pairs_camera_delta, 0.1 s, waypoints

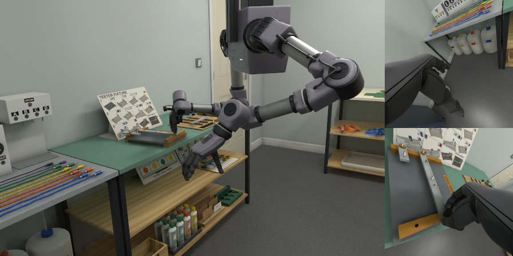R -103 10 1789, 5 96 26, -29 -24 93, 22, tips 15 28 124, 22 64 126, 5 65 126, -12 43 55, -28 40 51. L 37 146 1029, 4 97 26, 99 -8 15, 96, tips 15 12 123, 26 -105 124, 5 -106 125, -16 -106 122, -40 -102 103. Base. Camera 541, -4 -97 -26

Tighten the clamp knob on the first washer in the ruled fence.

R: position x=+0 y=+0 z=+0 rotation rx=-1.0 ry=-23.9 rz=-6.4 grip=+7 thumb thumb_x=+0 thumb_y=-3 thumb_z=+0 index index_x=+0 index_y=+3 index_z=+0 middle middle_x=+0 middle_y=+4 middle_z=+0 ring ring_x=+0 ring_y=+0 ring_z=+0 little little_x=+0 little_y=+0 little_z=+0 | L: position x=+0 y=+0 z=+0 | base forward=+0 left=+1 turn_left=+0.0
